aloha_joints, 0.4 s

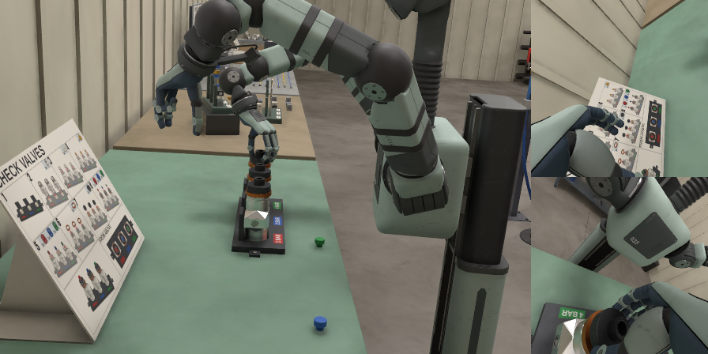R joints 147 18 25 95 0 -85 -129, 408 -133 143, 0 -1 -100, -85 52 0, 45, tips 12 8 104, 18 65 105, 3 66 105, -11 60 102. L joints 162 36 28 65 59 -61 -90, 503 348 315, -1 0 -100, -82 57 1, 66, tips 13 0 105, 20 -79 106, 5 -78 106, -8 -34 55. Torso joints 622. Base. Camera 257 1372 547, 9 -95 -29, -99 -11 5
[2.823, 0.622, 0.495, 1.133, 1.037, -1.072, -1.574, 0.82, 0.013, 0.000, 0.105, 0.020, -0.079, 0.106, 0.005, -0.078, 0.106, -0.008, -0.034, 0.055, 2.567, 0.312, 0.444, 1.650, 0.003, -1.483, -2.244, 0.56, 0.012, 0.008, 0.104, 0.018, 0.065, 0.105, 0.003, 0.066, 0.105, -0.011, 0.060, 0.102, 0.622, 0.000, 0.000, 0.000]

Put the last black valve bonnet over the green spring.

[2.823, 0.621, 0.496, 1.133, 1.038, -1.071, -1.573, 0.82, 0.013, 0.000, 0.105, 0.020, -0.079, 0.106, 0.005, -0.078, 0.106, -0.008, -0.034, 0.055, 2.586, 0.435, 0.497, 1.725, 0.087, -1.336, -2.053, 0.38, 0.012, 0.020, 0.103, 0.017, 0.057, 0.104, 0.004, 0.062, 0.105, -0.011, 0.059, 0.102, 0.622, 0.000, 0.000, 0.000]
